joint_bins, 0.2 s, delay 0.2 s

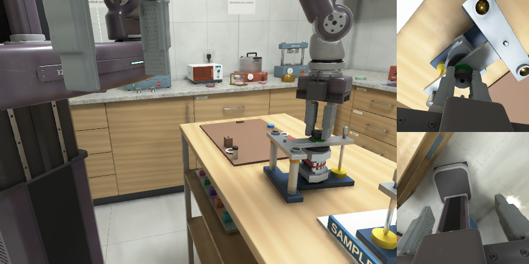R joints -8 8 4 137 0 31 8, 315 -152 1165, 0 0 -100, 0 -100 0, 94. L joints 10 40 34 77 0 29 -118, 483 260 989, 0 0 -100, -94 33 0, 25. Torso joints 874. Base. Camera 489 -351 1187, -42 85 -33, 90 44 -3

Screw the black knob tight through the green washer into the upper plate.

128 128 128 129 128 128 128 255 128 126 128 130 130 127 93 1 128 128 128 128
